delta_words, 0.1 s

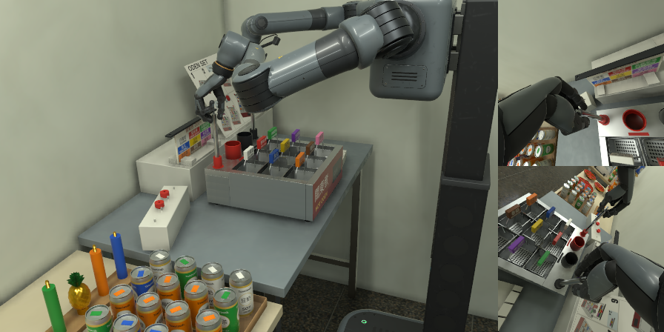R -13 444 1636, 13 97 19, -51 23 -83, 16, tips 17 30 123, 25 62 125, 6 63 124, -13 40 66. L -127 444 1391, 17 99 0, 99 -17 0, 13, tips 17 -32 124, 25 -62 125, 6 -61 125, -13 -40 66. Base. Camera 741, -2 40 91, 100 5 0

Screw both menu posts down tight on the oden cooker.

R left 1 up 1 tipnear 1 ccw 24 close 7t500503500i500495500m500496500r500500499 L up 1 near 1 ccw 28 tipright 2 close 6t500496500i500499499m500505500r500500500 B500500500
